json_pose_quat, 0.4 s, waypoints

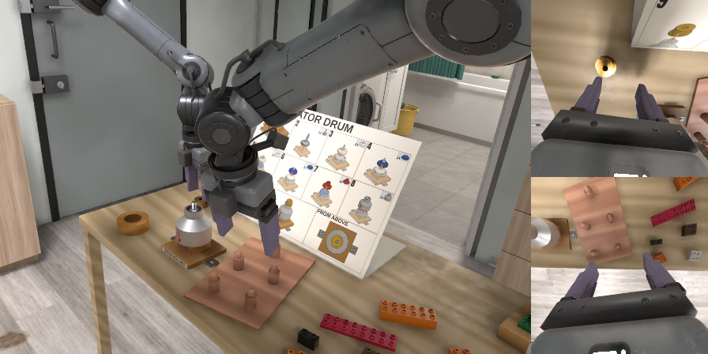R 263 -228 173, 29 5 -96, 18 -98 0, 80. L 447 133 59, 4 -3 -100, -10 -99 3, 60. Base. Camera -156 -654 537, 67 63 -40, 70 -71 6
{"right": {"position": [0.263, -0.228, 0.173], "rotation": [0.012, -0.985, -0.091, -0.148], "gripper": 0.080}, "left": {"position": [0.447, 0.133, 0.059], "rotation": [0.015, 0.998, -0.051, 0.023], "gripper": 0.060}, "base": [0.000, 0.000, 0.000]}

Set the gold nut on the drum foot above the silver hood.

{"right": {"position": [0.264, -0.228, 0.173]}, "left": {"position": [0.469, 0.159, 0.051], "rotation": [-0.001, 1.000, 0.023, 0.004]}}
